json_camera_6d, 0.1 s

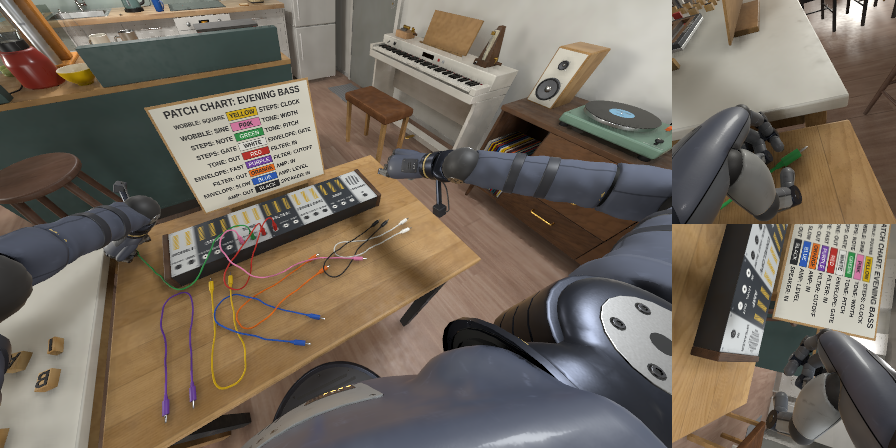R 180 -156 675, 10 -19 98, -99 -10 9, 11, tips 18 29 107, 17 65 108, 7 43 74, -10 40 66, -21 39 59. L -613 71 686, -26 33 91, 77 -50 40, 11, tips 18 -29 107, 17 -65 108, 6 -44 74, -10 -41 66, -22 -39 60. Base. Camera 604, 0 -63 -78
{"right": {"position": [0.180, -0.156, 0.675], "rotation": [-0.082, 0.977, 0.199, -0.991, -0.101, 0.087], "gripper": 0.011, "thumb": [0.018, 0.029, 0.107], "index": [0.017, 0.065, 0.108], "middle": [0.007, 0.043, 0.074], "ring": [-0.010, 0.040, 0.066], "little": [-0.021, 0.039, 0.059]}, "left": {"position": [-0.613, 0.071, 0.686], "rotation": [-0.589, -0.799, 0.121, 0.767, -0.505, 0.396], "gripper": 0.011, "thumb": [0.018, -0.029, 0.107], "index": [0.017, -0.065, 0.108], "middle": [0.006, -0.044, 0.074], "ring": [-0.010, -0.041, 0.066], "little": [-0.022, -0.039, 0.060]}, "base": [0.000, 0.000, 0.000]}

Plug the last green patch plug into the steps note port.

{"right": {"position": [0.180, -0.156, 0.675], "rotation": [-0.082, 0.977, 0.199, -0.991, -0.101, 0.087], "gripper": 0.011, "thumb": [0.018, 0.028, 0.106], "index": [0.017, 0.065, 0.108], "middle": [0.007, 0.043, 0.074], "ring": [-0.010, 0.040, 0.066], "little": [-0.021, 0.039, 0.060]}, "left": {"position": [-0.622, 0.080, 0.694], "rotation": [-0.589, -0.799, 0.121, 0.766, -0.506, 0.396], "gripper": 0.011, "thumb": [0.018, -0.029, 0.107], "index": [0.018, -0.065, 0.108], "middle": [0.006, -0.044, 0.074], "ring": [-0.010, -0.041, 0.066], "little": [-0.021, -0.039, 0.060]}, "base": [0.000, 0.000, 0.000]}
